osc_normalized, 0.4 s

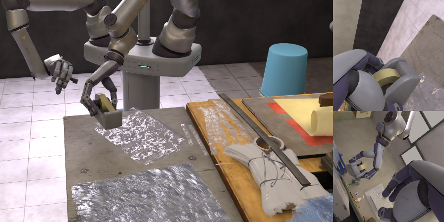R 530 -67 72, 88 33 -33, 9 57 82, 21, tips 17 33 137, 24 70 138, 6 70 138, -11 31 88. L 633 161 84, 38 42 -83, -74 67 0, 52, tips 18 -19 137, 26 -88 138, 6 -87 138, -15 -86 133. Camera 1826 848 804, -82 -33 -47, -38 93 2

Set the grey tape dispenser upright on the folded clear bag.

[0.000, 0.000, 0.000, 0.000, 0.000, 0.000, 0.60, 0.000, 0.000, 0.000, 0.000, 0.000, 0.000, 0.000, 0.000, 0.000, 0.000, 0.000, 0.000, -0.045, 0.316, -0.058, 0.001, 0.000, 0.224, 0.30, -0.010, 0.000, 0.000, 0.000, 0.000, 0.000, 0.000, 0.000, 0.000, 0.000, 0.000, 0.000]
